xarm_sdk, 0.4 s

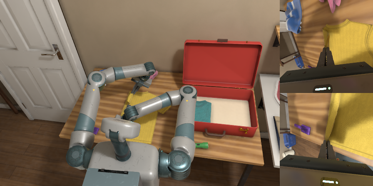R 369 158 808, 4 50 -86, -7 -86 -50, 4. L 679 91 869, 4 51 -86, -6 -86 -51, 3. Base. Camera -439 -251 2050, 67 18 -72, 14 -98 -11
right.set_servo_cartesian([369.3, 157.8, 808.1, -149.8, -0.1, -4.4])
right.set_gripper_position(24)
left.set_servo_cartesian([679.1, 90.9, 869.4, -149.6, 0.1, -4.2])
left.set_gripper_position(21)
base.move(0.0, 0.0, 0.0)

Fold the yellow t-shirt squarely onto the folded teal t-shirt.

right.set_servo_cartesian([368.0, 144.9, 798.9, -143.4, -0.1, -4.4])
right.set_gripper_position(7)
left.set_servo_cartesian([676.2, 52.6, 838.6, -143.0, 0.1, -4.4])
left.set_gripper_position(3)
